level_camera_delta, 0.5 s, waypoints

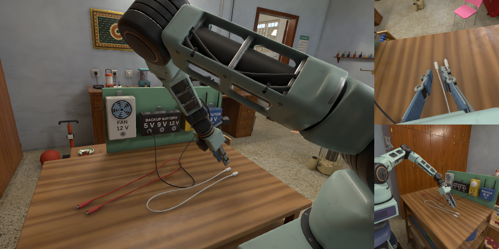R 169 394 718, 48 79 38, 61 1 -79, 26. Base. Camera 470, 2 33 94, 100 -6 0

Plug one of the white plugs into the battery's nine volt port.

R526550523500500500500 B500500500
